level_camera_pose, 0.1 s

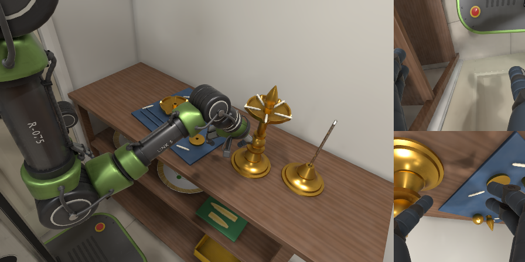R 130 527 546, 4 89 45, -99 -3 14, 69, tips 0 -43 145, 12 43 146, -12 42 147. L -441 788 650, 15 98 9, -82 17 -54, 126, tips 0 75 145, 12 -74 147, -12 -74 147. Base. Camera 1466, 5 67 74, 100 -7 0
R532632386504589545401497514069t500500500i500500500m500500500 L390697412515598509418517446126t500500500i500500500m500500500 B500500500

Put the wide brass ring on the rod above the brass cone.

R519637402493592538400496491069i500500501
